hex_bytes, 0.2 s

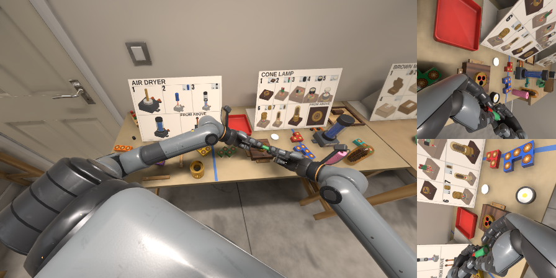R 251 454 302, -86 2 51, 31 82 48, 28, tips 17 25 124, 26 69 125, 6 69 125, -13 40 67. L 203 457 330, 88 0 -48, -27 -82 -51, 4, tips 17 -36 123, 24 -58 125, 6 -56 124, -14 -43 57. Base. Head 28 52. Camera 587, 0 79 62, 100 0 0

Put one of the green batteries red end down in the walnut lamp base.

80A7F983B800800800B6A800800800800800800800800800800800800800800800800800800FFF800800800800800800800800800800800800800800800800800
